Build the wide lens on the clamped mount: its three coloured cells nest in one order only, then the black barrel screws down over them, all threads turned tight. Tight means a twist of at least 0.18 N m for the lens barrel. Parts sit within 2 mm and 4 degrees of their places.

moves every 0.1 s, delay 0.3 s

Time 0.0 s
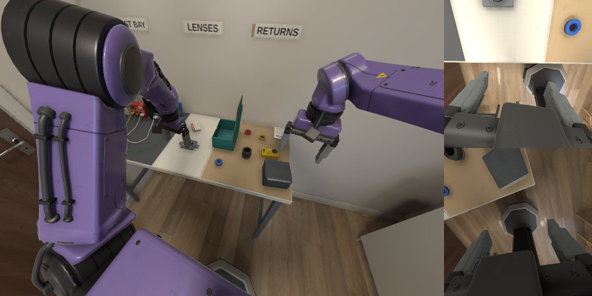C547 R560587321500600500590500457094e591523244 L454616363500600500590500457094e465515294

hold
B500500504
B500500515
B500500530
L498500500 B500500546
R497500501 B500500558
L497500500 B500500567
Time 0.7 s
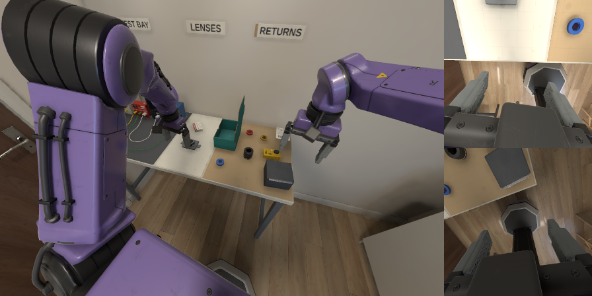C547 R560587321500600500590500457094e591523244 L454616363500600500590500457094e465515294

L498500499 B500500573
R499499500 L499500499 B500500576
L499500499 B500500576
B500500572
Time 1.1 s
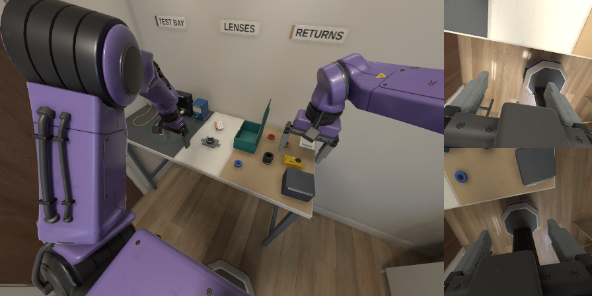C547 R560587321500600500590500457094e592523241 L453616363500600500590500457094e467515295

B500500565
B500500555
R501500499 B500500542
L502499499 B500500527
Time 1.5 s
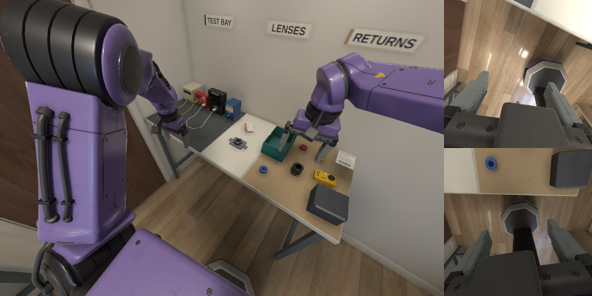C547 R559586321500600500590500457094e592523241 L453616363500600500590500457094e467515295

R502500498 L503499500 B500500512
R503500499 L504499500 B505500502
R503500499 B516500498
B528500497
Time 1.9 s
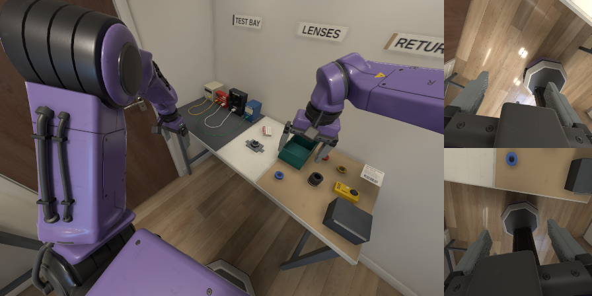C547 R559586321500600500590500457094e592523243 L453616363500600500590500457094e465515294

B540500497
B550500497
B558500496
B563500495
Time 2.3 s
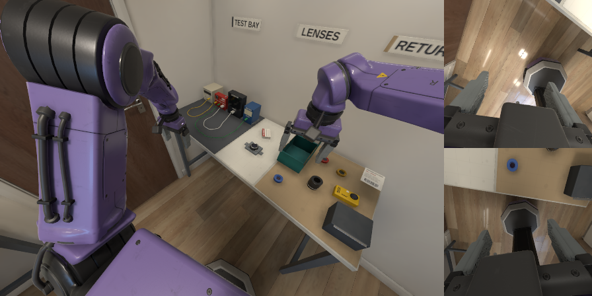C547 R560586321500600501590500457094e591523243 L454616364500600501590500457094e464515294

B567500495
B568500495
B566500495
B562500496
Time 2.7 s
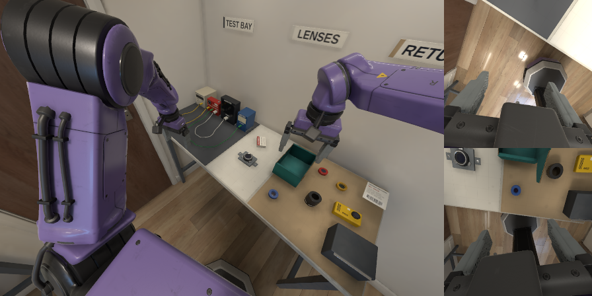C547 R560586321500600500590500457094e592523244 L454616363500600500590500457094e465515294

B556500496
B548500497
B538500497
B526500498
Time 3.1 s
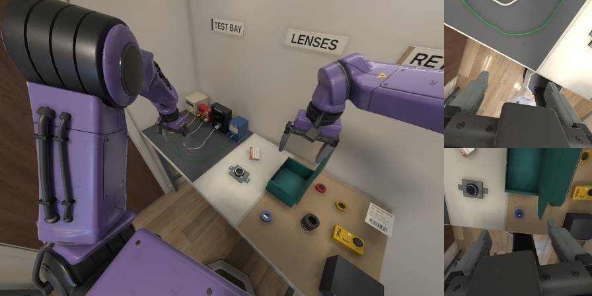C547 R560587321500600500590500457094e590523240 L454617363500600500590500457094e463515291

B513500499
hold
hold
hold
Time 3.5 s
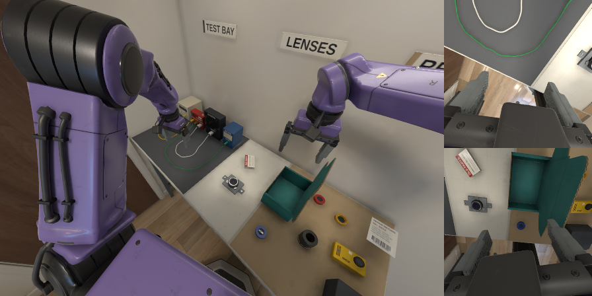C547 R560587321500600500590500457094e591523242 L453617363500600500590500457094e464515292

hold
hold
hold
hold
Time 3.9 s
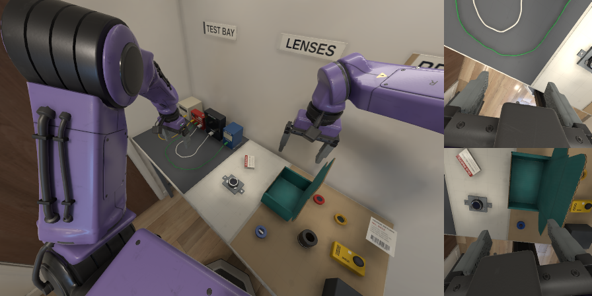C547 R560586321500600500590500457094e592523244 L454616363500600500590500457094e465515295

hold
R507499496500503500474
R518500493500507500500
R537501487500515500500
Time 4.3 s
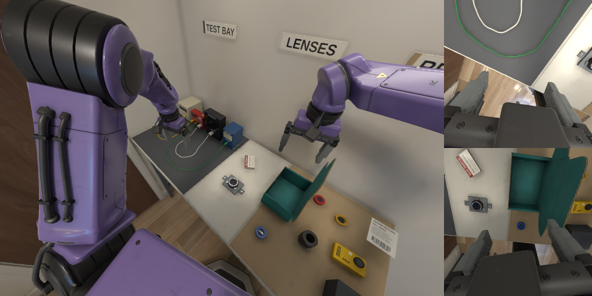C547 R560587321500600500590500457094e591523243 L454616363500600500590500457094e465515294

R553501481500521500500
R566501475500527500500
R573501472500530500500e527501462
R575505471500532500500
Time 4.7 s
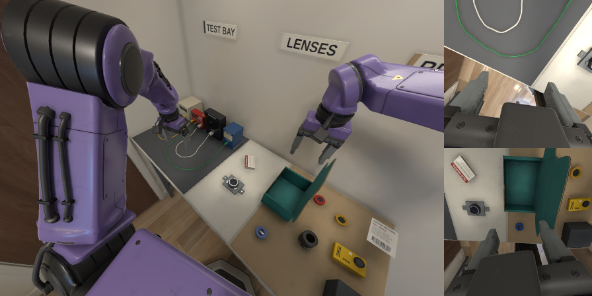C547 R567587318500600500585500448068e594523240 L454616363500600500590500457094e465515294

R574511472500534499500
R569525474499536499500
R562540477499537499500
R549557481499536500500
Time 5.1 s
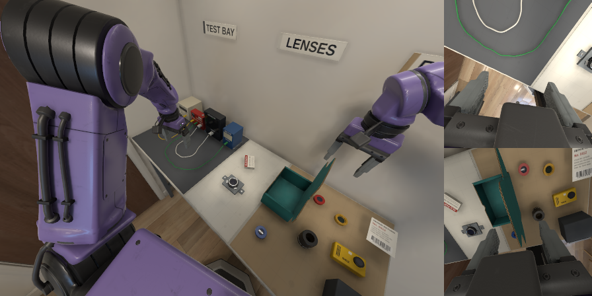C547 R590587310499600501563501423068e604523229 L454616363500600500590500457094e465515294

R537568486500535500500e520521496
R527575490500533500500
R522578492500533499500
R519579492500532499500
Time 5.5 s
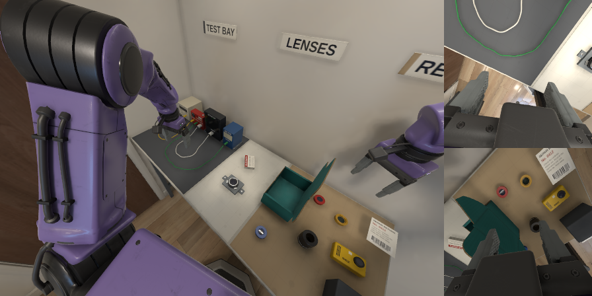C547 R610601303500600500527500404068e612528221 L454616363500600500590500457094e465515294

R519579492500532499500
R518577492501530500500
R517571493501528500500
R514557495501522500500e507523514
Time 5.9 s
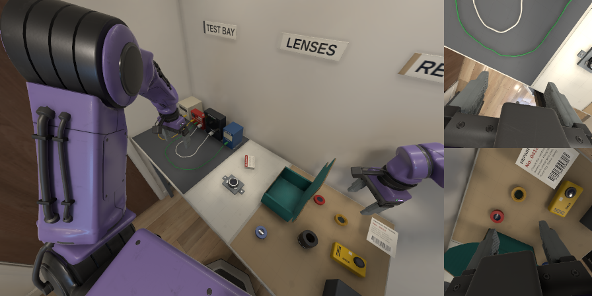C547 R618627300500600500489500401068e618536223 L454616363500600500590500457094e465515294

R510540497501516500500
R505522499501509500500
hold
hold
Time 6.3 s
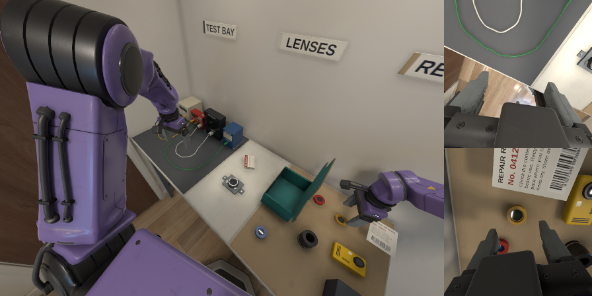C547 R623649298500600500460500408068e622546228 L454616363500600500590500457094e465515294

hold
R500504500
R500510500
R500520500
R500527500
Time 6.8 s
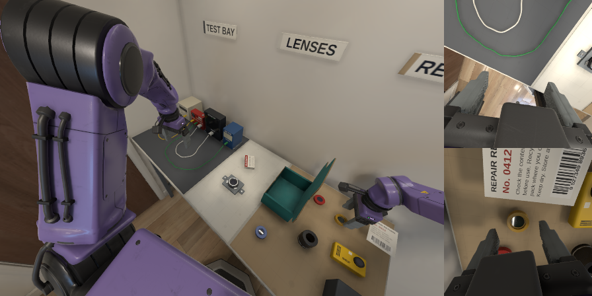C547 R624653298500600501455500411068e623549229 L454616363500600500590500457094e465515294

R500527500
R500521500
R500512500
hold
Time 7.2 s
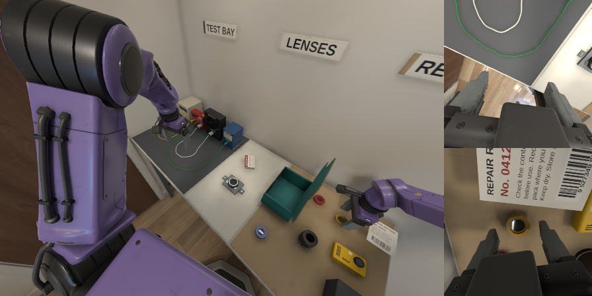C547 R624657298500600500455500411068e623551231 L454616363500600500590500457094e465515294

hold
R500500500500500500462
hold
hold
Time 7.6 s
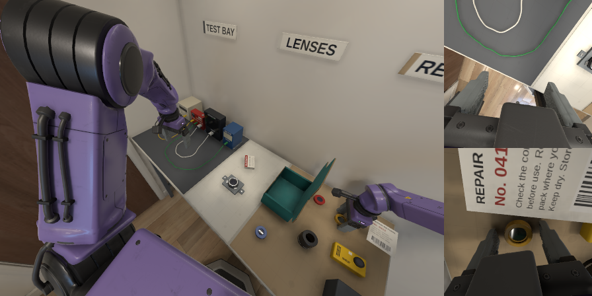C547 R624663298500600500455500411068e623554233 L454616363500600500590500457094e465515294

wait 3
Re502503498
Re508513491
Re512521486
Re514526481
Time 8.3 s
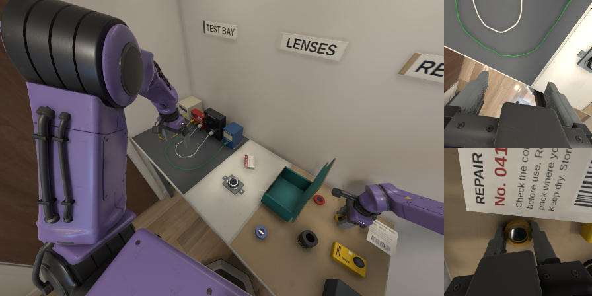C547 R624663298500600500455500411043e623554233 L454616363500600500590500457094e465515294

Re513528481
Re512531481
R500500500e510532483
R500499500e508529484
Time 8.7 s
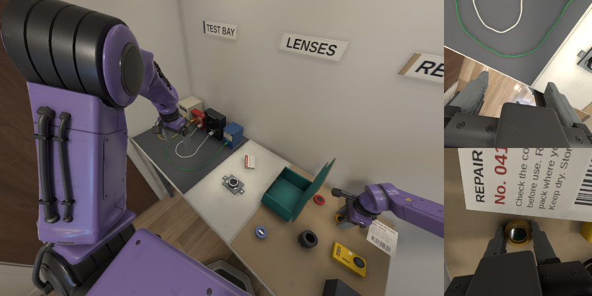C547 R624664298500600500455500411043e626559229 L454616363500600500590500457094e465515294

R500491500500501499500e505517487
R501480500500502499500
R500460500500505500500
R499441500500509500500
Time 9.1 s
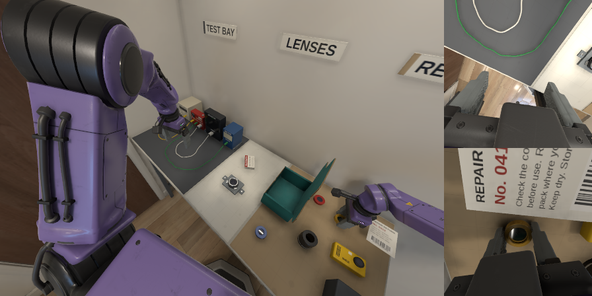C547 R624664298500600500455500411043e630569223 L454616363500600500590500457094e465515294

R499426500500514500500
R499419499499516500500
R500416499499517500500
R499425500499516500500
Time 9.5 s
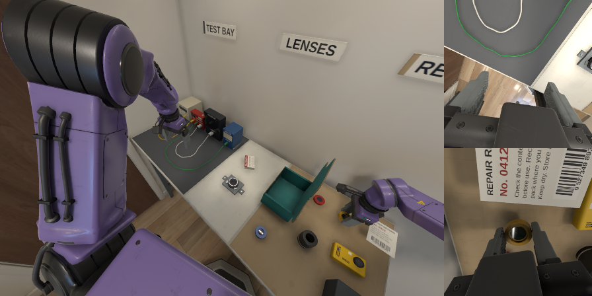C547 R624656298500600501452501412044e630568219 L454617363500600500590500457094e465515294

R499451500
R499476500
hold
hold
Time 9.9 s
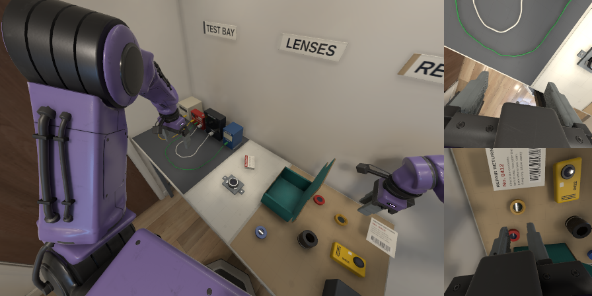C547 R624627298501600501436501423030e630560214 L454616363500600500590500457094e465515294

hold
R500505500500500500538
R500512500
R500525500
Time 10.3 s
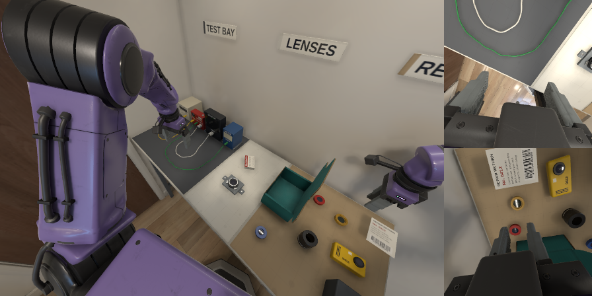C547 R624621298501600500432500426030e629557214 L454616363500600500590500457094e465515294

R500537500500500501500
R501550500
R501558500
R501562500
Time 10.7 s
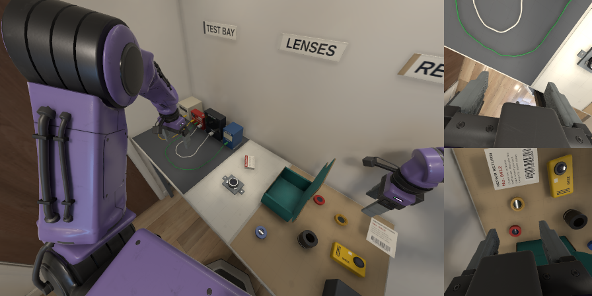C547 R624623298501600500432501426068e630558215 L454616363500600500590500457094e465515294

R500563500
R500559500
R500553500
R500540499
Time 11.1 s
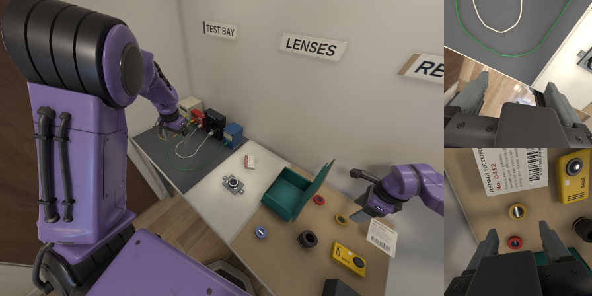C547 R624642298500600500432500426068e630564217 L454616363500600500590500457094e465515294

R500527499
R500514500
R500506500
hold
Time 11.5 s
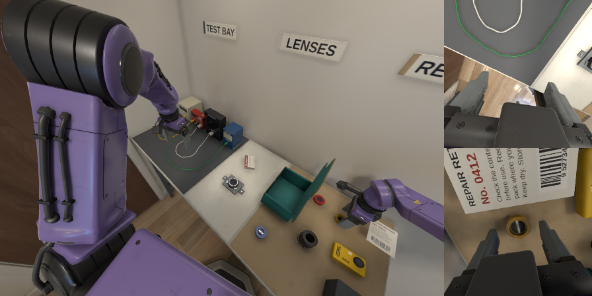C547 R624658298500600499432499426068e630570222 L454616363500600500590500457094e465515294

R500500500500500500462
hold
hold
hold
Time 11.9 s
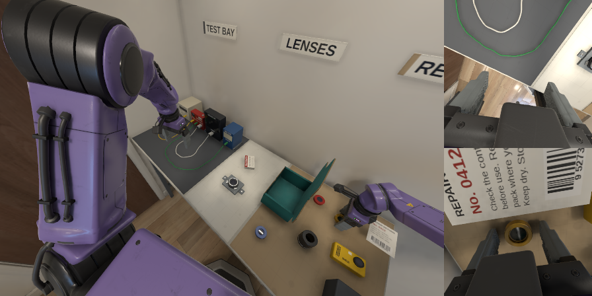C547 R624664298500600500432500426068e630572222 L454616363500600500590500457094e465515294

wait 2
R500491500
R500480500500502499500
R500459500500505499500
R500441500500510500500
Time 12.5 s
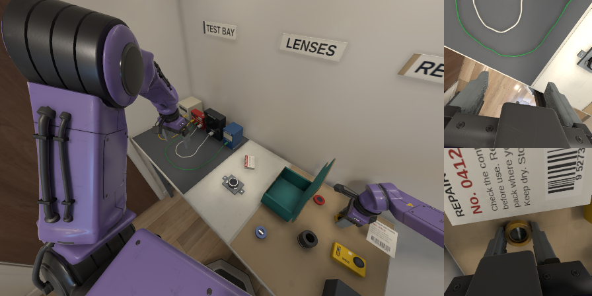C547 R624663298500600500432500426042e630572222 L454616363500600500590500457094e465515294

R499426500500513500500
R499419500500516500500
R499415500500517500500e497475487
R499414499500518500500e496476490
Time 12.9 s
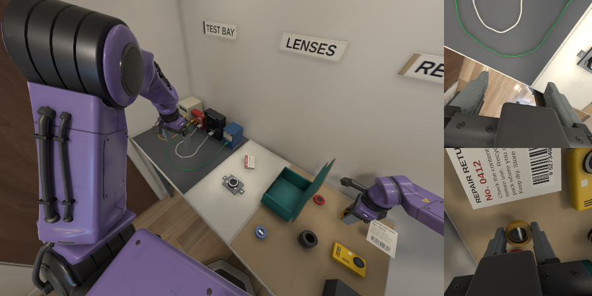C547 R624650298500600500428501431042e630568219 L454617363500600500590500457094e465515294

R499414499499518500500
R499414500499518500500
R495415502499519501500
R487419505500520500500
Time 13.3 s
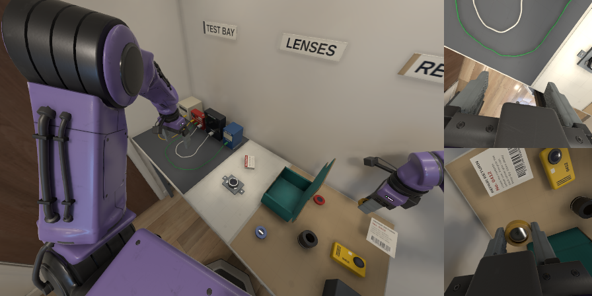C547 R624626298501600501417501444042e630559214 L454616363500600500590500457094e465515294

R467437512500520500500
R446459520500520500500
R430480526500519500500
R423492529500519500500
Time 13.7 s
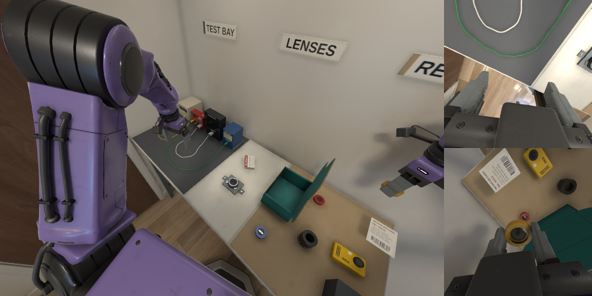C547 R622595299500600500406500466042e627550214 L454616363500600500590500457094e465515294

R421498530500518500500
R420500530500518501500
R420501530501518501500
R420501530501518501500
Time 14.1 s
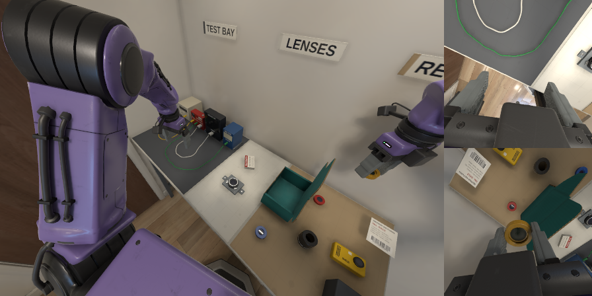C547 R600588307501600500401501487042e621543224 L454617363500600500590500457094e465515294

R420501531501517501500
R419501531501517501500
R419501531501517501500
R419501530501518500500
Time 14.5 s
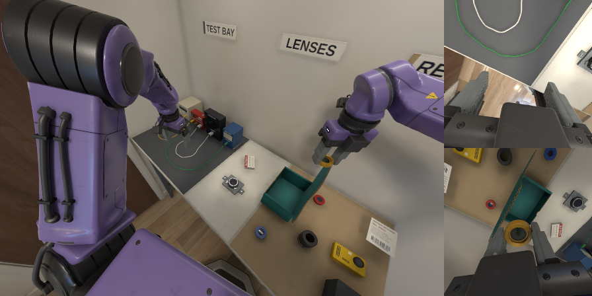C547 R574588317501600500400501508042e612540240 L454616363500600500590500457094e465515294

R420500530501518500500
R420501530501518500500
R421506530501519501500
R425515529501519501500
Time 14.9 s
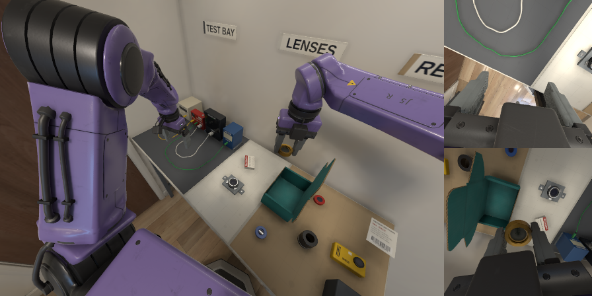C547 R548588326501600500404501527042e597539256 L454617363500600500590500457094e465515294

R442536523501520501500
R462557515501520500500
R482575508501520500500
R495583503501519501500
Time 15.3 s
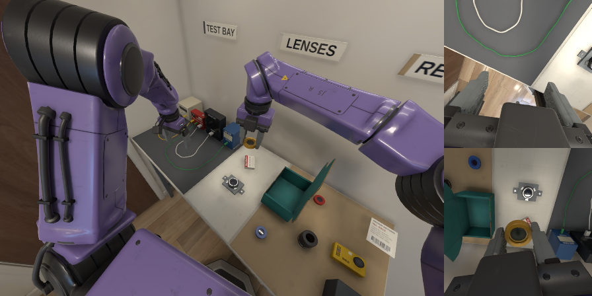C547 R522590336501600499412501547042e575542268 L454617363500600500590500457094e465515294

R501586502501518501500
R501585500501517501500
R500583500500517500500
R499577499501516500500
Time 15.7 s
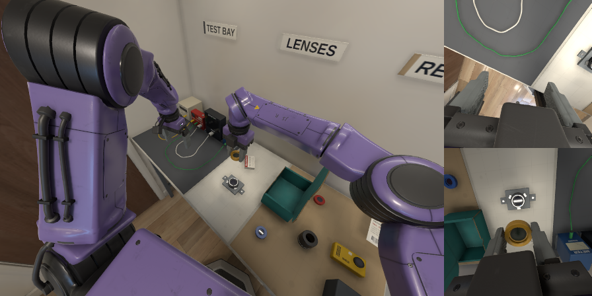C547 R515614339501600500425501566042e568553274 L454617363500600500590500457094e465515294

R500562499500513500500
R501544499501509500500
R501524500
hold
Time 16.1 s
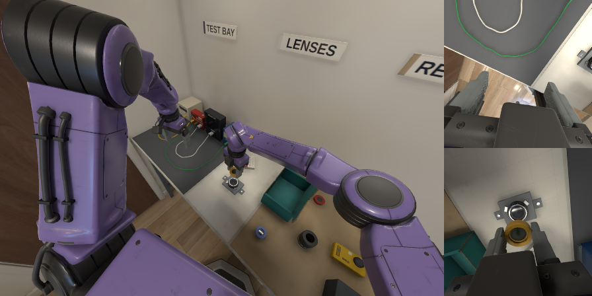C547 R515641339500600500439500579042e570568277 L454617363500600500590500457094e465515294

R500503500500501500500
hold
hold
hold
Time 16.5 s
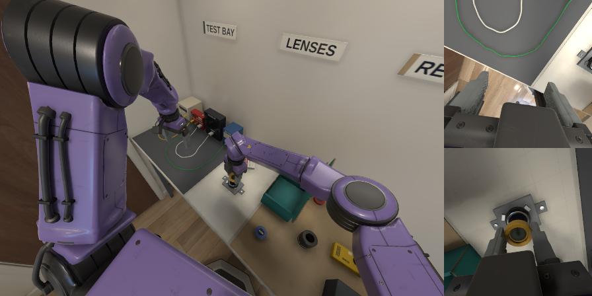C547 R515649339500600500443500582042e569574278 L454617363500600500590500457094e465515294

R500503499
R499508499
R499515499
R499520499
R500519500
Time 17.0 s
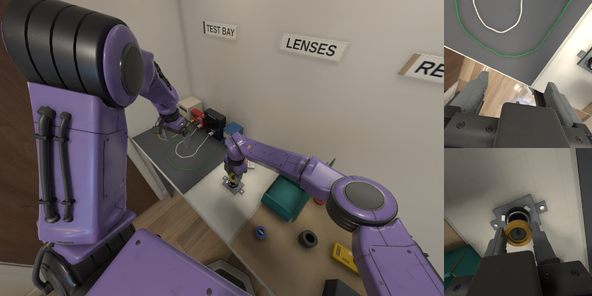C547 R515650339500600500444500583042e569575278 L454617363500600500590500457094e465515294

R500515500
hold
hold
hold
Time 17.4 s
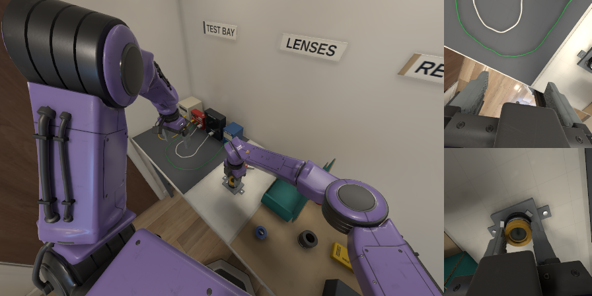C547 R515656339500600500444500583042e568578278 L454617363500600500590500457094e465515294

R500501500500500500517
R500500500500500500526
R500492500
R500481500500501500500
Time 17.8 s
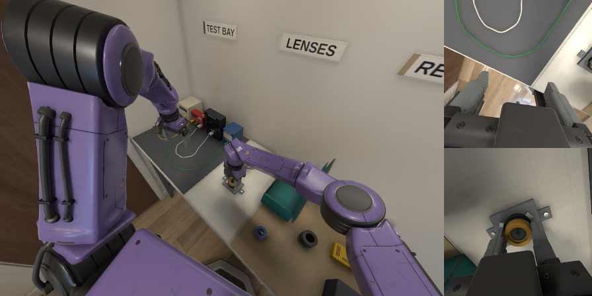C547 R515657339500600500444500583045e568579278 L454617363500600500590500457094e465515294

R500461500500503500500
R500448499499506501500
R500455499 Le483496500
Le467494501
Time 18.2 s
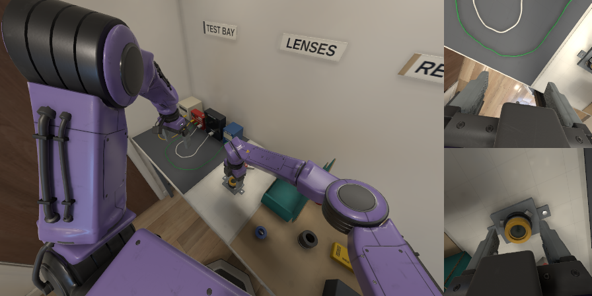C547 R515654339500600500444500583068e568578278 L454617363500600500590500457094e465515294

Le453494501
Le449496502
Le448500502
Le448504503
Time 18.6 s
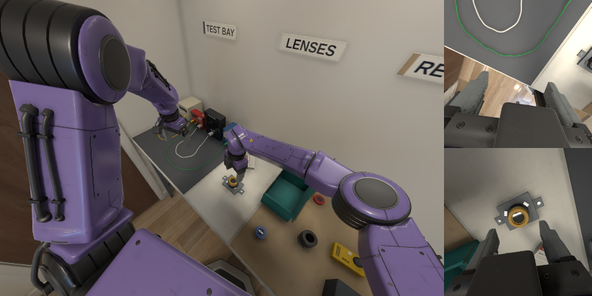C547 R515641339499600500448500586068e570571277 L454617363500600500590500457094e461514295

Le448508503
Le448512504
R500499500 Le448516505
Le448520505
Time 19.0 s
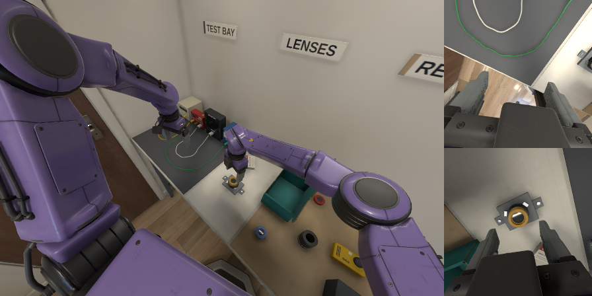C547 R515641339499600499448500586068e570570277 L454617363500600500590500457094e444513295

L500500500e449525506
Le450530507
Le452535507
Le454540508
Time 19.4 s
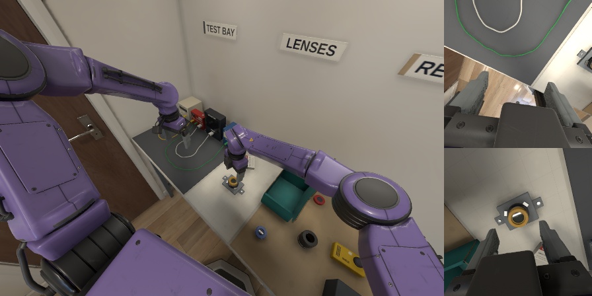C547 R515641339499600499448500586068e570570277 L454616363500600500590500457094e427518296

Le458544508
Le462548509
Le467550509
Le472550509
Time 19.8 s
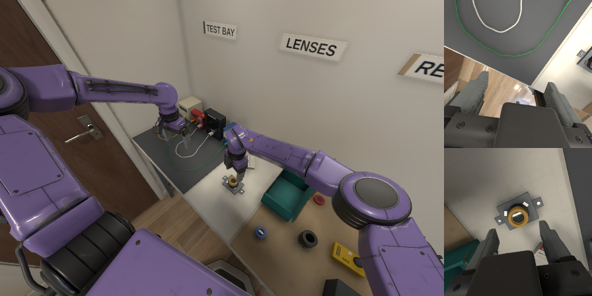C547 R515641339499600499448500586068e570570277 L454616363500600500590500457094e411529299

Le478549508
L500500500e483546507
R500486500500503500500 L503501497500500500474e489535505
R500460500500508500500 L508502492e494520503
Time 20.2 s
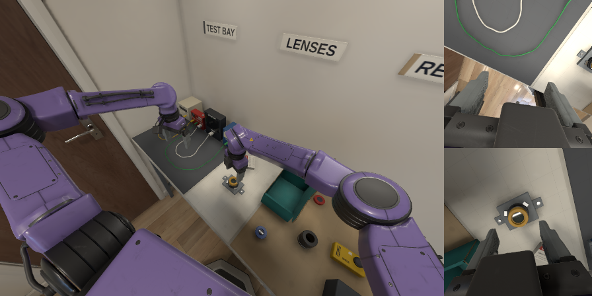C547 R515641339499600499448500586068e570570277 L454616363500600500590500457094e399545302

R500436500500512501500 L519505482500501500500
R500422499500514502500 L533509470500502500500
R500418498499515502500 L545512459500503500500
R500417499499515502500 L553514453500504500500
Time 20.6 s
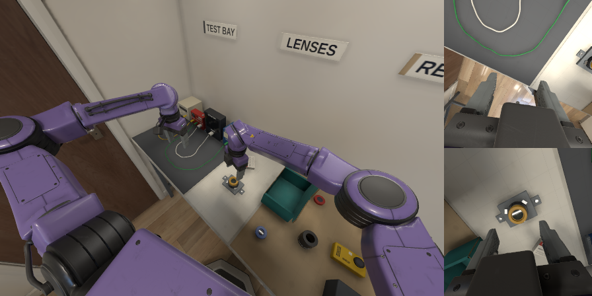C547 R515634339499600499452500588068e571568277 L455617362500600500590500457068e395557303

R506420498499516502500 L557516449500504500500e524479514
R516425497499517502500 L558517447500504499500
R535440492499517502500 L559517446500504499500
R555461488499517502500 L559517446499504499500
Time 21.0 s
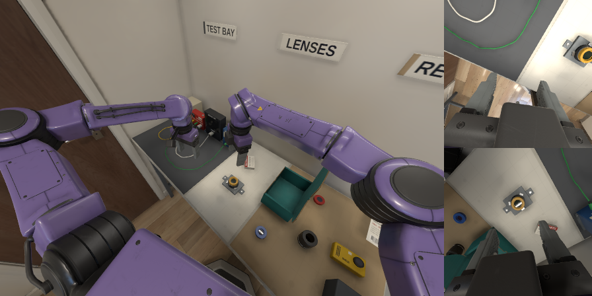C547 R515611339497600499466500594068e570555274 L467620351500600500589501454068e398553306

R571481485499516502500 L560517446499504499500
R580494484500516502500 L561517446499504499500
R582499483500515502500 L560517446499504499500e568479517
R581501483500515502500 L559517446499504499500e572484514
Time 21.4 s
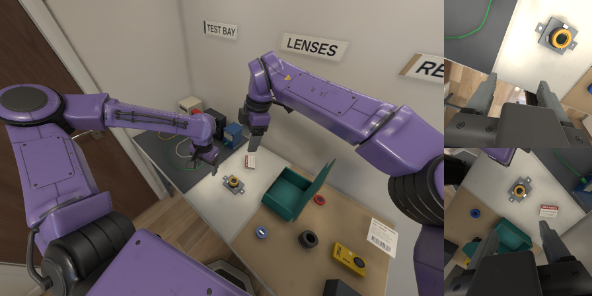C547 R524589337495600499484500599068e576545269 L486625334500600501587501450068e411544311

R581501482499515501500 L558517446499504499500e576490511
R581502483499515501500 L559517446500504499500e578494505
R582501483499515501500 L559520446500504499500e580499500
R582501483500515502500 L558526448500504499500e580506496
